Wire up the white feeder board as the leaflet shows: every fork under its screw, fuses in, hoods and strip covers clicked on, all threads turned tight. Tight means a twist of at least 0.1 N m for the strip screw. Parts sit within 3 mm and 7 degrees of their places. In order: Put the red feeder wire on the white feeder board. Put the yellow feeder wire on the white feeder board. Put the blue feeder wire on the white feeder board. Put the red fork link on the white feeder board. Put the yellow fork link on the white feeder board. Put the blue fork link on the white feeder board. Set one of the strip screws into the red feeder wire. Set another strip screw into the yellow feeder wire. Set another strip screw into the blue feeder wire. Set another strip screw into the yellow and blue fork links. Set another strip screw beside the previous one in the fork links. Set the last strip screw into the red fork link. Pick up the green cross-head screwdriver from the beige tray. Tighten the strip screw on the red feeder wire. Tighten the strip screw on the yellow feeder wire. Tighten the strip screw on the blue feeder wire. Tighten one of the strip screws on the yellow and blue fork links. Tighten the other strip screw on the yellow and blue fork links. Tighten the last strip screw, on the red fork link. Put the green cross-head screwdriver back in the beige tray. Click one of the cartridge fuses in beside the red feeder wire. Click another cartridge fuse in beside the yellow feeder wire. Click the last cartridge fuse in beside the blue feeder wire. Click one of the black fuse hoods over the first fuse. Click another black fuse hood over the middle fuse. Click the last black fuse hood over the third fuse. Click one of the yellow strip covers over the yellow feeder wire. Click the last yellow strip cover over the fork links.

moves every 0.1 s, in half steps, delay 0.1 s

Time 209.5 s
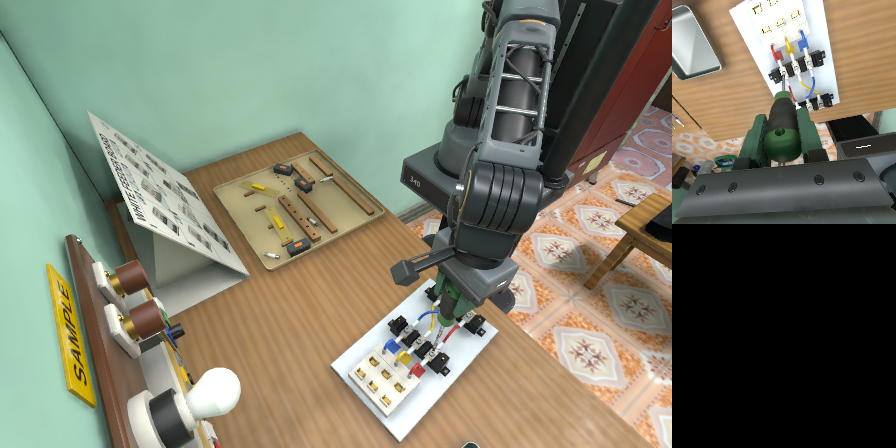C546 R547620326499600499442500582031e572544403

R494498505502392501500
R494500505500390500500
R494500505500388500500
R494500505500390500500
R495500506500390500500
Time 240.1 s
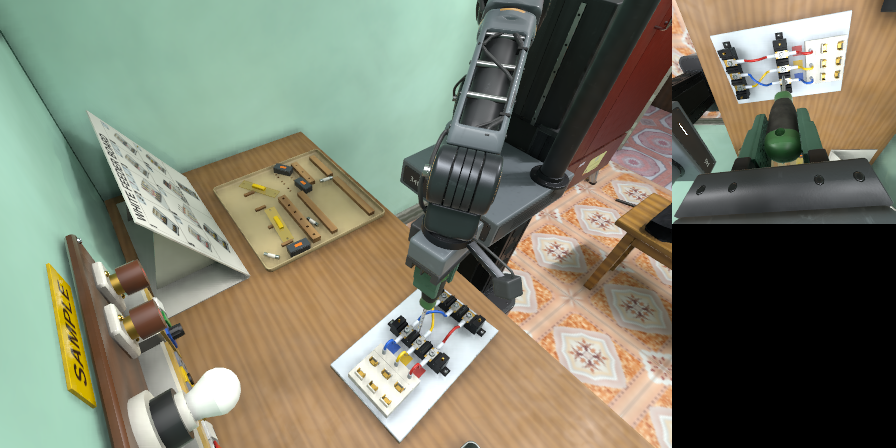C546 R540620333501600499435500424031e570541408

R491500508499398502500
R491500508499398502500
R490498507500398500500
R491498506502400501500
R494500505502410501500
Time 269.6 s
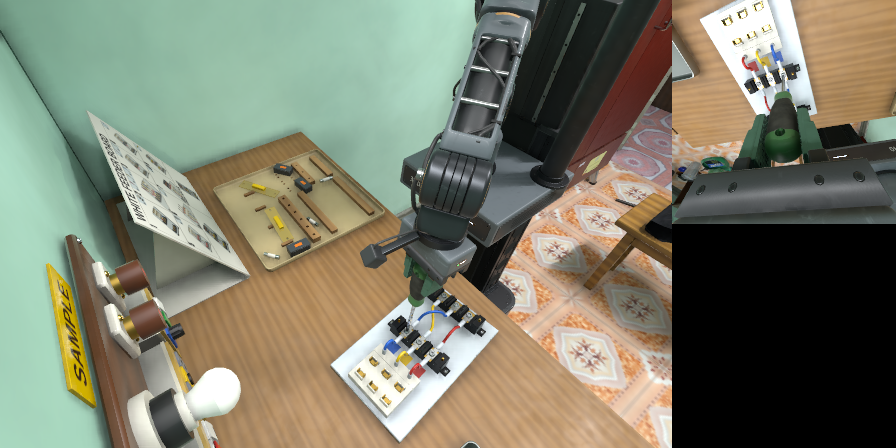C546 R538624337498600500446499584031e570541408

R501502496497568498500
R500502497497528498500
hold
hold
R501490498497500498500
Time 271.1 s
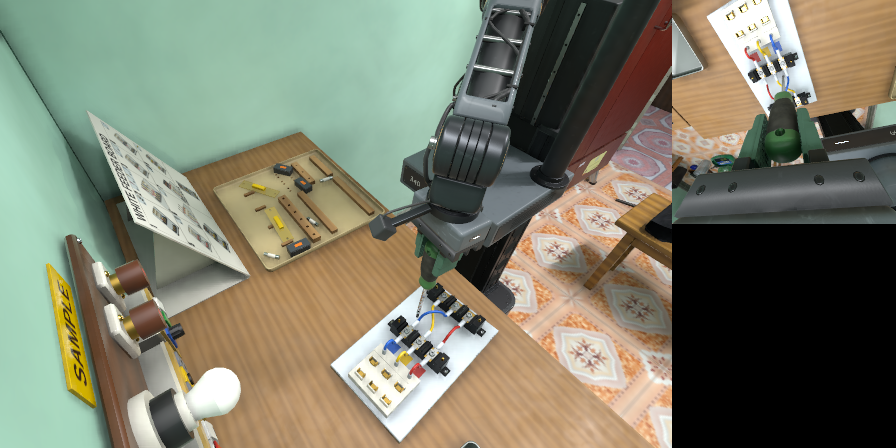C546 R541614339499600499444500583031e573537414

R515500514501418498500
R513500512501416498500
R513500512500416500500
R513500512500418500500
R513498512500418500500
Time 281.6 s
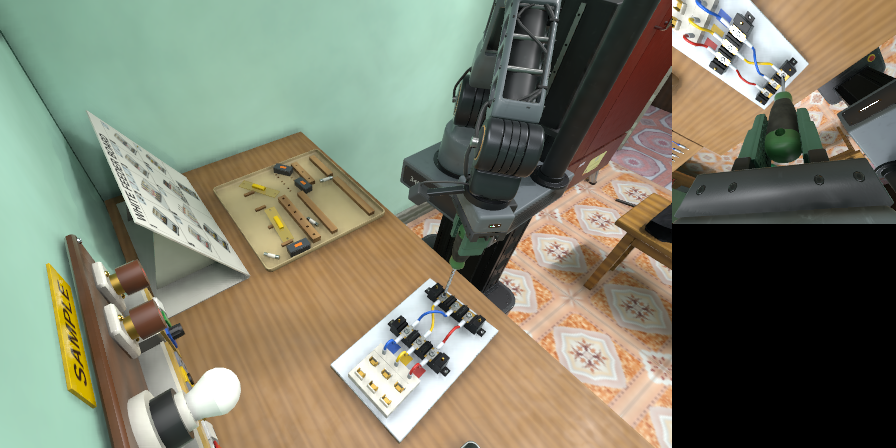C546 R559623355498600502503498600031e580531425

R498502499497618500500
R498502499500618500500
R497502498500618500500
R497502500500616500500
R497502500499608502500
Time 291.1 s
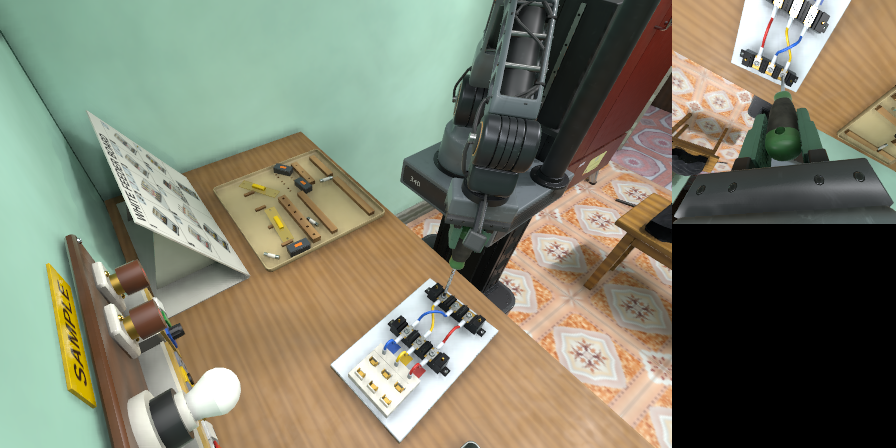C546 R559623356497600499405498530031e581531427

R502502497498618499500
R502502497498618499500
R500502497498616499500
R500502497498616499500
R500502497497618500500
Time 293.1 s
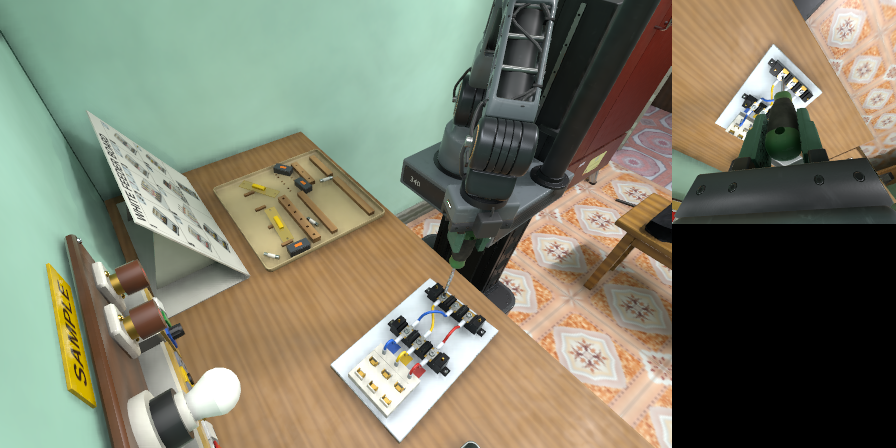C546 R559622355501600502599499514031e580531425

R503498500503380500500
R502500501502378501500
R500500503500378500500
R500500503501376498500
R502500501501378498500
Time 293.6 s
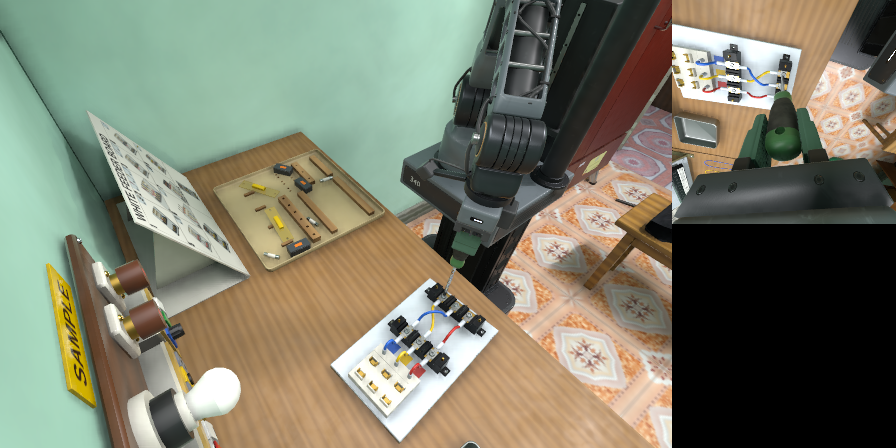C546 R559621355498600502536499593031e581531426

R502500501500378500500
R500498503500378500500
R498498503500378500500
R498500503501378498500
R499500502501378498500
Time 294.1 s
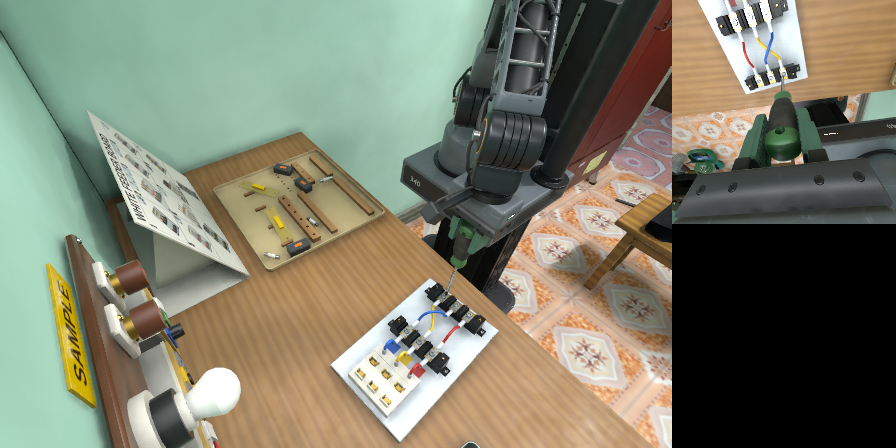C546 R559621356498600500432499573031e581531428

R497500500500378500500
R497500500500376500500
R499498502500376500500
R497498500500376500500
R497500500500378500500
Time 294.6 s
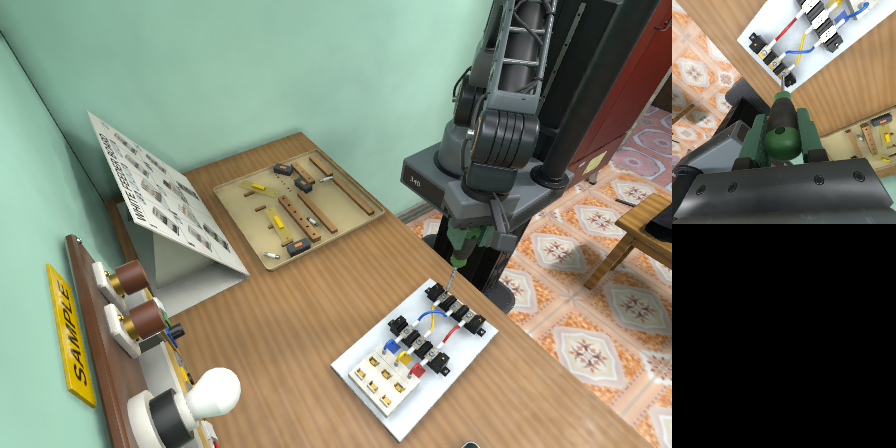C546 R559621356500600498405499470031e581531428

R498500499500378500500
R498500499500378500500
R498500499500384500500
R498506499500428500500
R500512500500480500500
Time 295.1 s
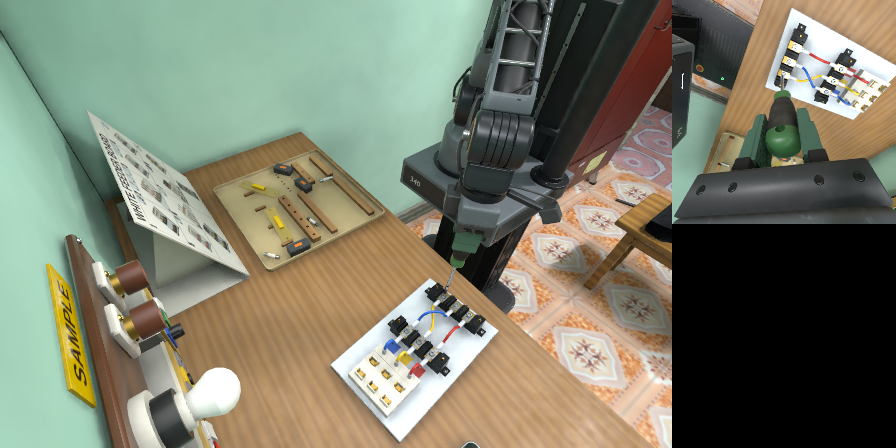C546 R558621356502600499483499401031e580531427

R500514500500542500500
R502514501500592500500
R502514501500614500500
R502514501499620502500
R502514501500620500500
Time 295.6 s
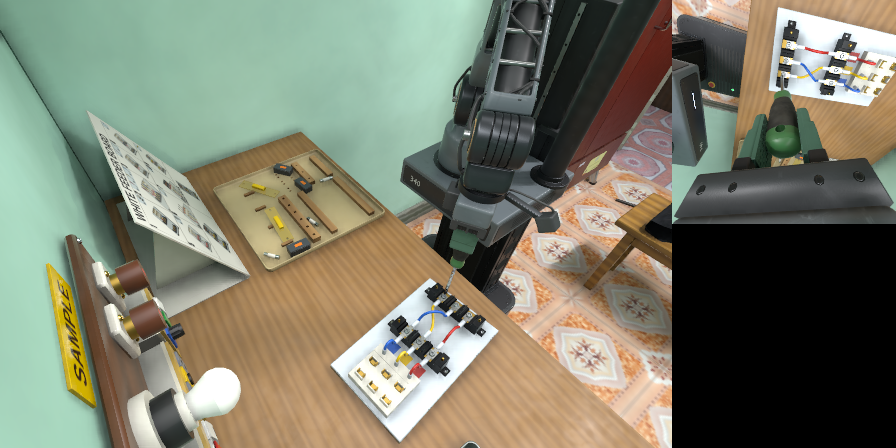C546 R558621356501600498445499417031e580531427

R502514501500620500500
R502514501500620500500
R503514500500618500500
R503514500500618500500
R503514500500620500500
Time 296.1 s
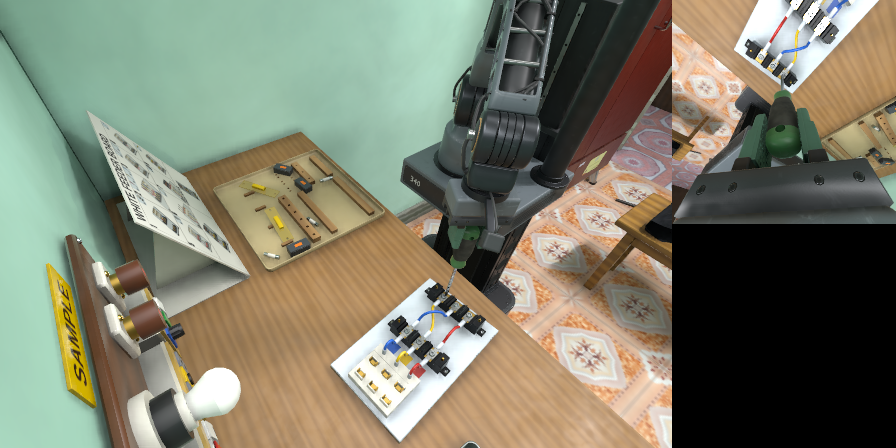C546 R559621356499600498400499508031e581531428

R501514498500620500500
R501514498500620500500
R501514498500622500500
R501514498500622500500
R500514497500620500500
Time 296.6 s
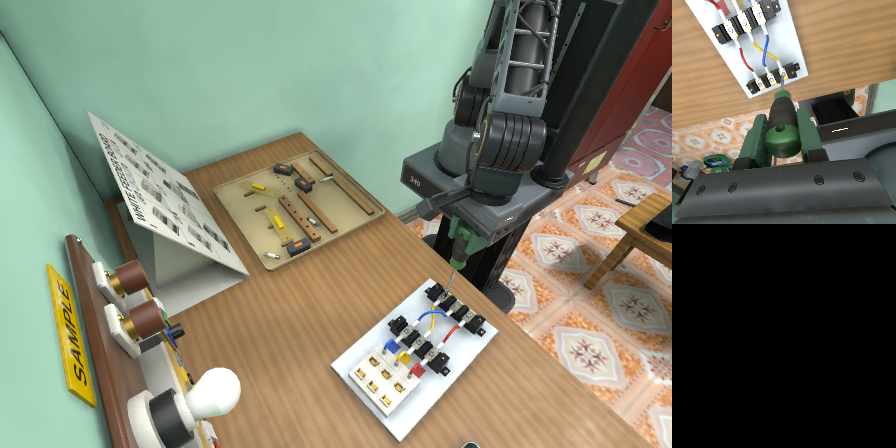C546 R559621355497600501460498592031e581531427

R498514499498618499500
R498514499498618499500
R498514499500620500500
R498514499500620500500
R498514499499620502500
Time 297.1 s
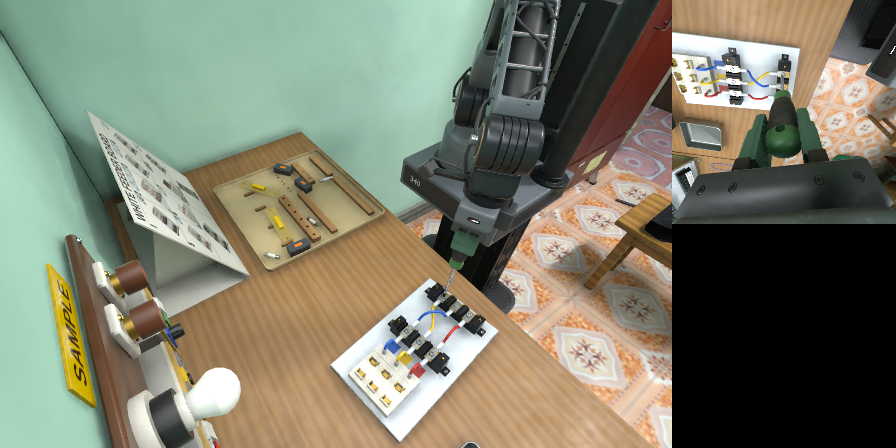C546 R559621355499600503561498579031e580531425

R497514500499620502500
R497514500500612500500
R499514502498572499500
R500514500499530502500
hold
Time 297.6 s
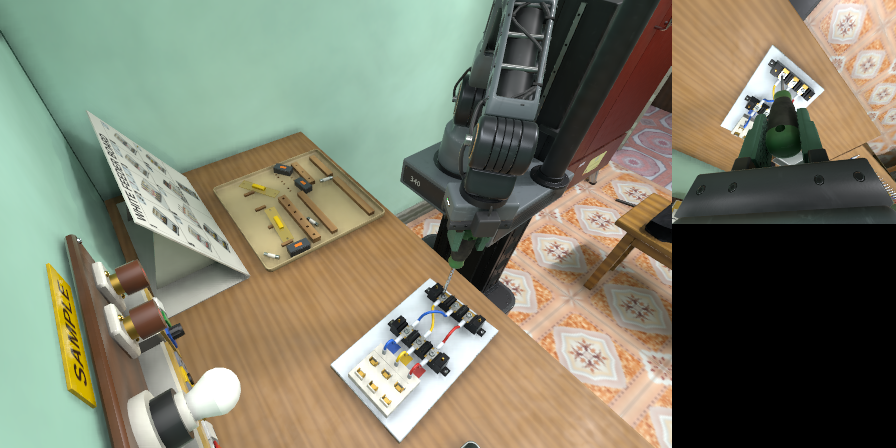C546 R558621355502600502600499498031e580532425

R500514500500502500500
R500512500498498499500
R500504500500476500500
R501494498500448500500
R503492500500416500500
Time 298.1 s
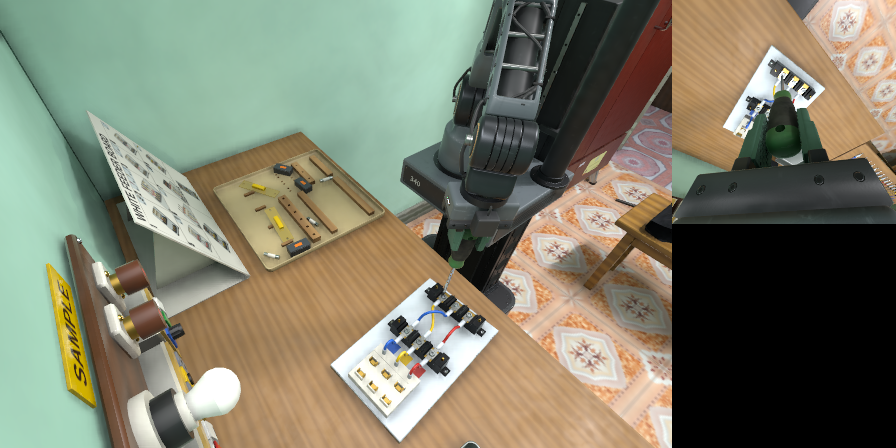C546 R559621355501600503600499502031e580532425

R502494501500392500500
R502498501500380500500
R502500501500378500500
R502500501501378498500
R502500501501378498500
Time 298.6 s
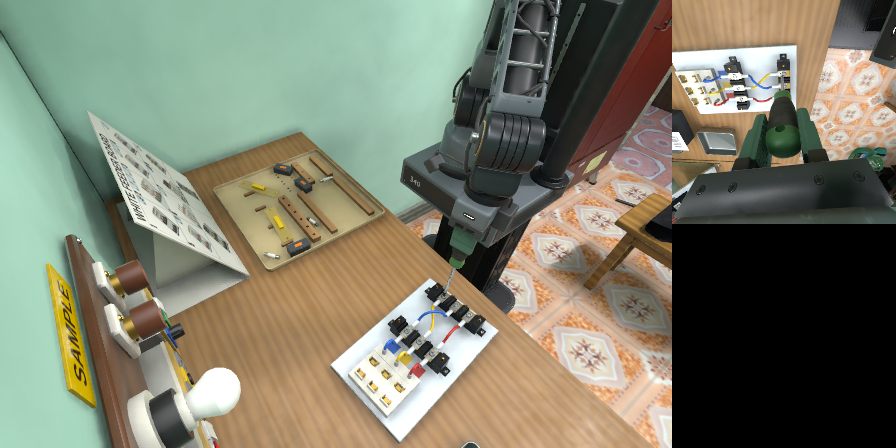C546 R559620355499600502556499583031e581531426

R500500503501378498500
R500500503500378500500
R500500503500378500500
R499500502500376500500
R499498502500378500500
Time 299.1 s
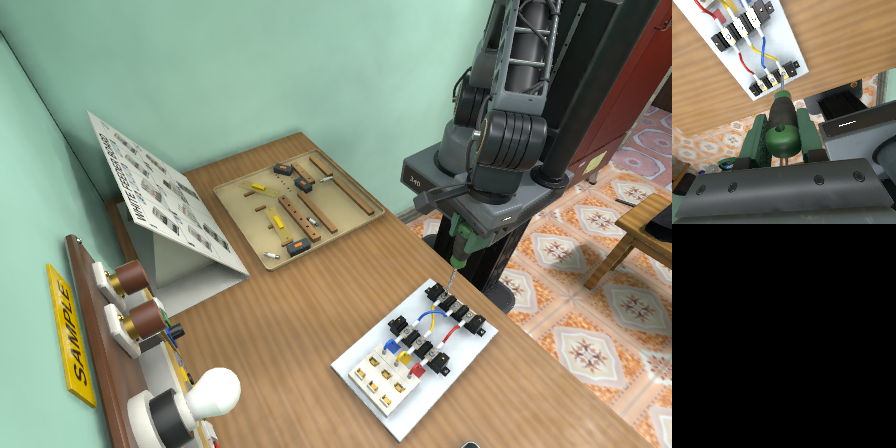C546 R559621355498600500450498587031e581531427

R499498502500378500500
R499500502500378500500
R498500503500378500500
R497500500500378500500
R497500500500376500500
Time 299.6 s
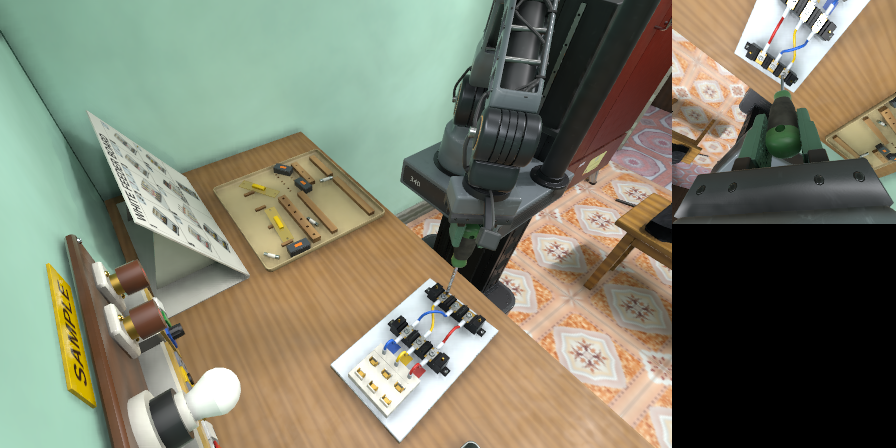C546 R559620356499600498400499493031e581530429

R498500499502376501500
R497500500502376501500
R498500499500378500500
R498500499500386500500
R498506499500428500500
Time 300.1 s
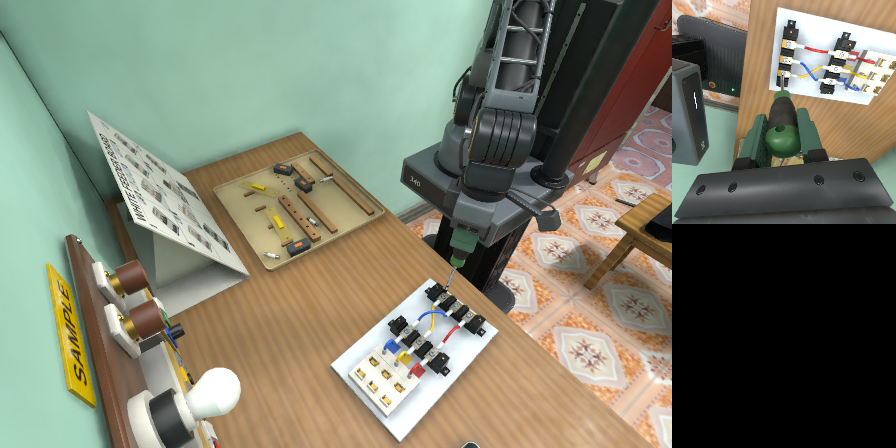C546 R558621356501600499463499407031e580531428

R500514500500480500500
R500512500500542500500
R500508503500588500500
R502508501500612500500
R502508501500616500500
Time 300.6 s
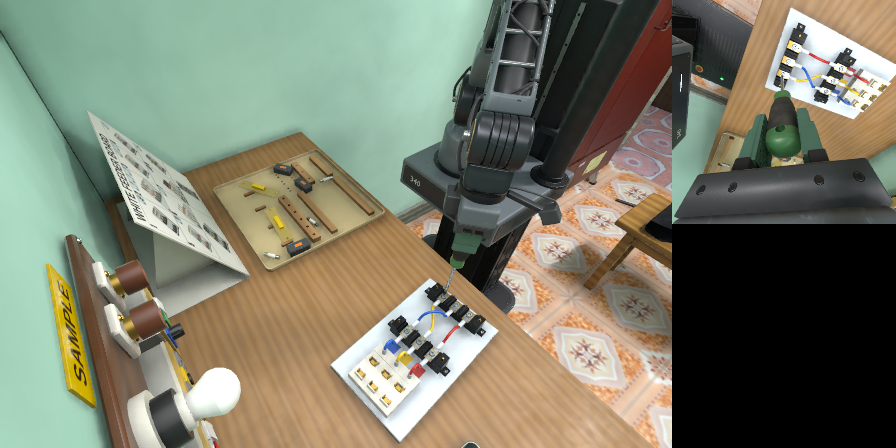C546 R558621356501600498464499407031e580531427

R502508501500618500500
R502508501498610499500
R502508501498570499500
R503508500500530500500
R501508498
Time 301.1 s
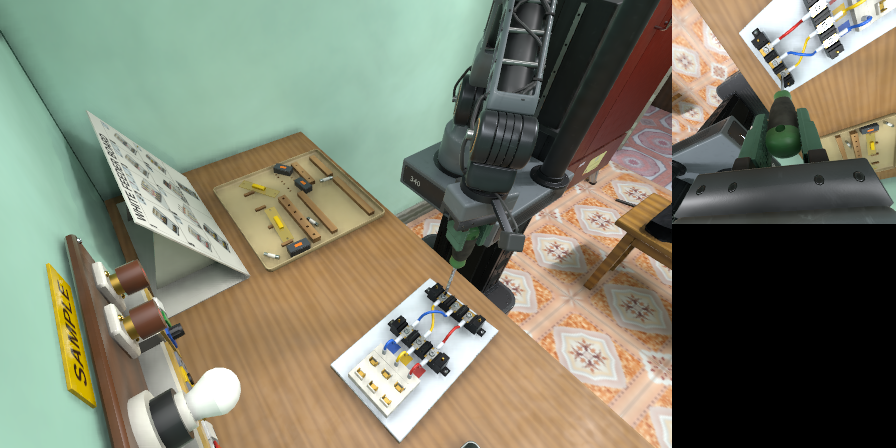C546 R559621356499600498404499472031e581531428

hold
R500506500498500499500
R500492500498498499500
R500480500498490499500
R500478500500460500500
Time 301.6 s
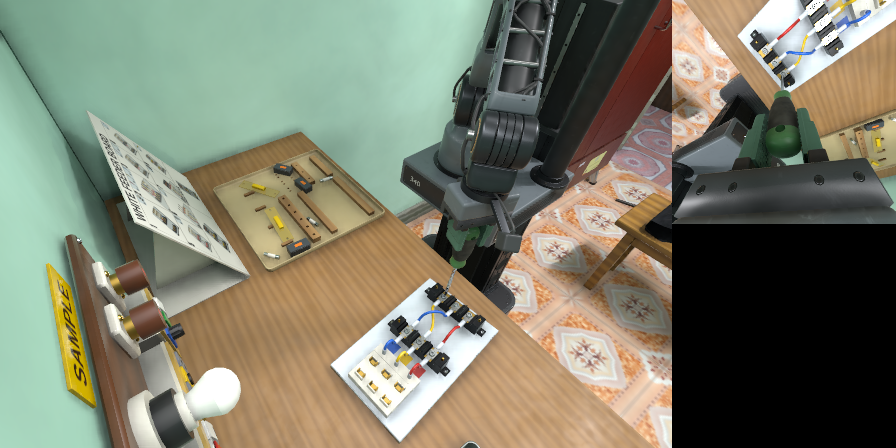C546 R559621356499600498404499474031e581531428

R500490500500426500500
R500498497500408500500
R498500499500402500500
R498500499500400500500
R498500499500400500500
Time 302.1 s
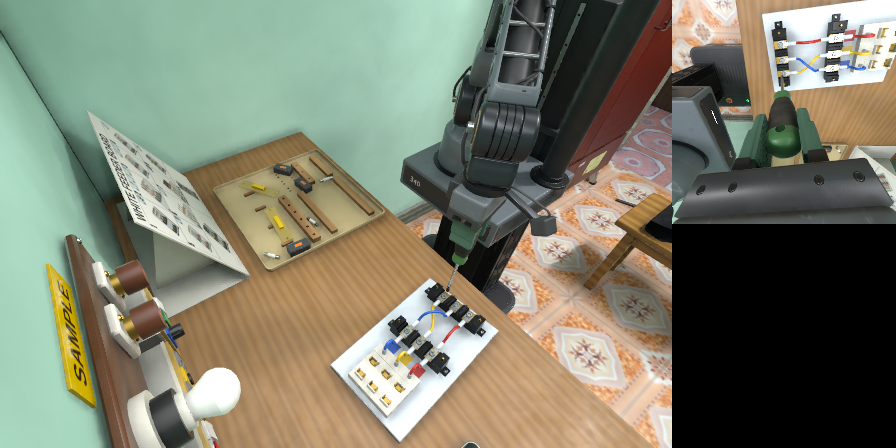C546 R559618356501600498438499421031e581530429

R500498497500400500500
R498498499500400500500
R498500499500398500500
R498500499500402500500
R500500500500412500500
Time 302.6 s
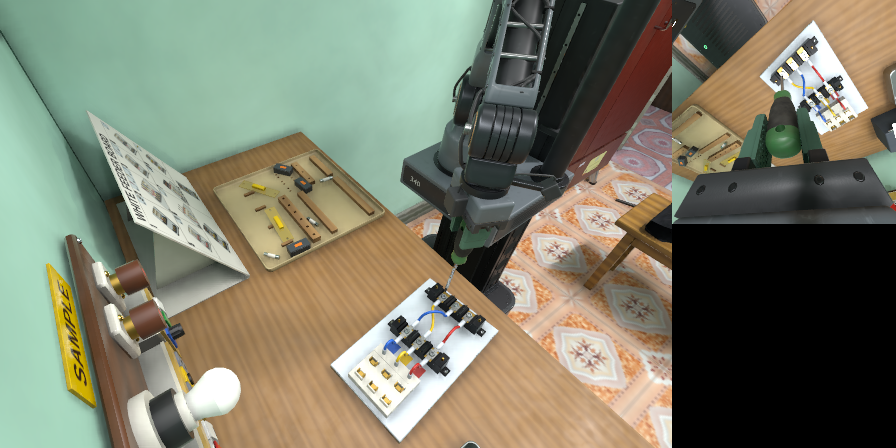C546 R558618355502600500525499403031e580531428

R500500500500428500500
R500500500500456500500
hold
hold
hold
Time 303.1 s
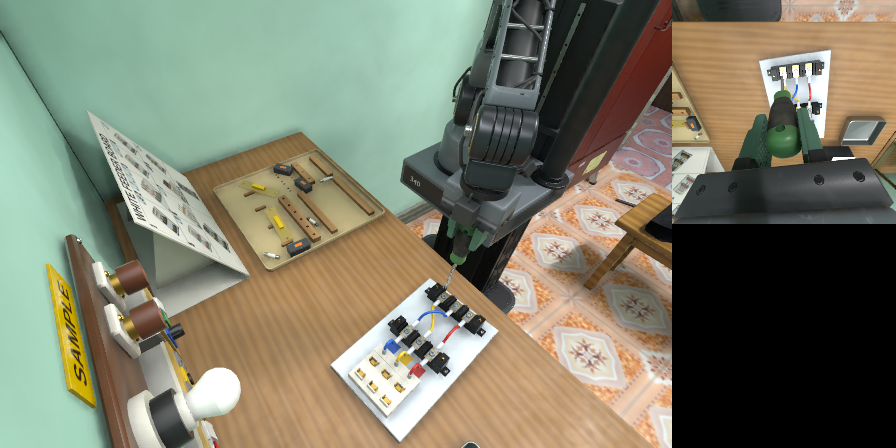C546 R558618355502600501570499429031e580531427

R500508500498500499500
R499516502497498498500
R499520502
R500516500498506499500
R500510500498536499500
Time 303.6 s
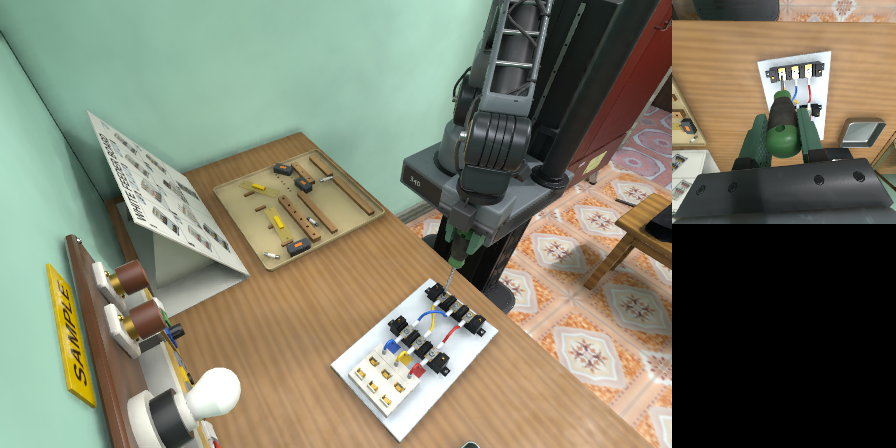C546 R558622355504600499570497429031e580531427

R500502500500566500500
R500502500500582500500
R502502501500580500500
R500502503498552499500
R500502500498522499500
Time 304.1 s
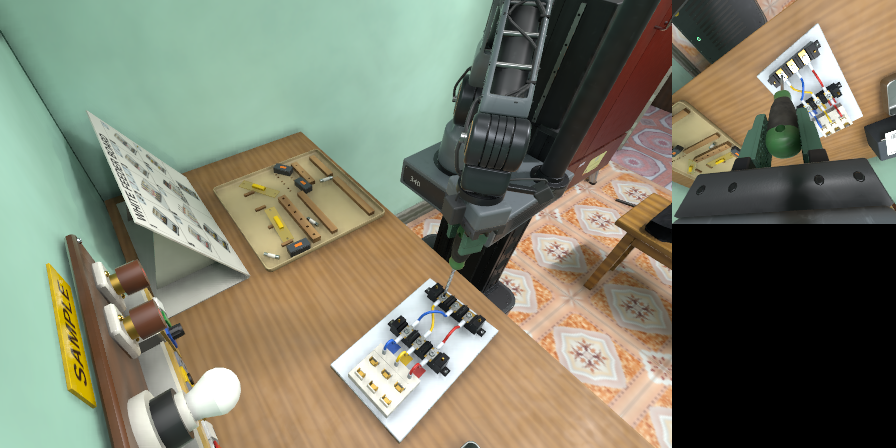C546 R558622356502600498520497402031e580531427

hold
hold
R500492500500500500500
R501484498500496500500
R502476497500492500500
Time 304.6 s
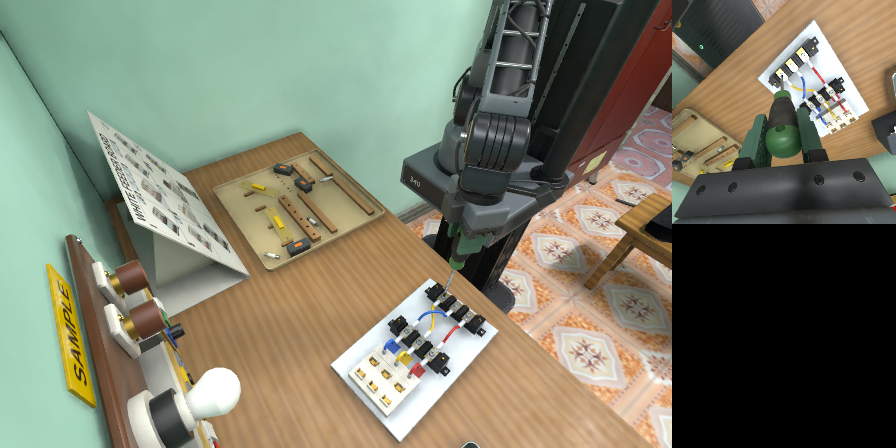C546 R558622355502600498517497401031e580531427

R506476495498482499500
R514488485500454500500
R519496475500430500500
R521500473500426500500
R519500479500436500500
